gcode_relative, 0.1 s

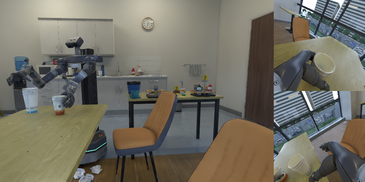R 686 88 960, 17 84 -52, 98 -21 -1, 96, tips 15 -12 123, 21 106 124, 4 106 125, -13 107 122, -28 104 102. L 683 494 827, 86 -9 -50, -10 -99 1, 96, tips 15 10 124, 21 -104 125, 4 -105 126, -12 -105 122, -28 -103 103. Base. Camera 1344 1377 1022, -89 -44 -13, -44 90 -1

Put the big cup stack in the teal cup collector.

T1 G91 G1 X5.1 Y19.5 Z-7.8 A0.0 B0.0 C-3.4 S96.0
T2 G91 G1 X0.0 Y0.0 Z0.0 A0.0 B0.0 C0.0 S73.7
T2 M100 (index) -0.1 5.0 0.6
T2 M100 (ring) 0.0 1.8 0.1
